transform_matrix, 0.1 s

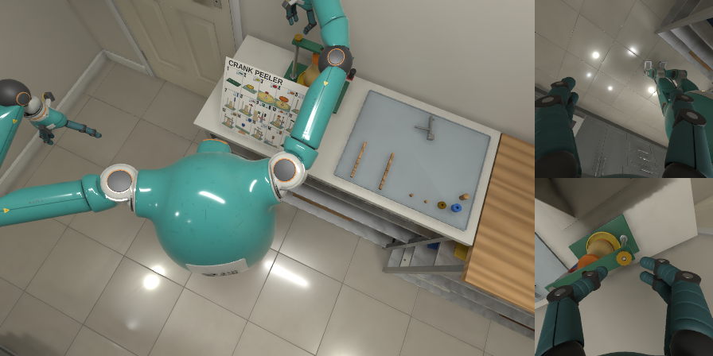R 575 -340 314, 0 0 -100, 82 58 0, 45, tips 0 -32 145, 12 30 146, -12 30 147. L 232 430 277, 0 0 -100, 0 -100 0, 126, tips 0 75 145, 12 -74 147, -12 -74 147. Base. Camera -232 -150 1131, 30 -3 -95, -9 -100 0
right matrix: -0.578 0.816 0.002 0.575 0.816 0.578 0.004 -0.340 0.002 0.004 -1.000 0.314; gripper: 0.045; thumb: 0.000 -0.032 0.145; index: 0.012 0.030 0.146; middle: -0.012 0.030 0.147
left matrix: 1.000 0.000 -0.002 0.232 0.000 -1.000 0.000 0.430 -0.002 0.000 -1.000 0.277; gripper: 0.126; thumb: 0.000 0.075 0.145; index: 0.012 -0.074 0.147; middle: -0.012 -0.074 0.147
base: 0.000 0.000 0.000

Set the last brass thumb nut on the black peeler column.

right matrix: -0.578 0.816 0.001 0.575 0.816 0.578 0.002 -0.340 0.001 0.002 -1.000 0.319; gripper: 0.044; index: 0.012 0.030 0.147; middle: -0.012 0.031 0.147
left matrix: 1.000 0.000 -0.002 0.232 0.000 -1.000 -0.001 0.430 -0.002 0.001 -1.000 0.277
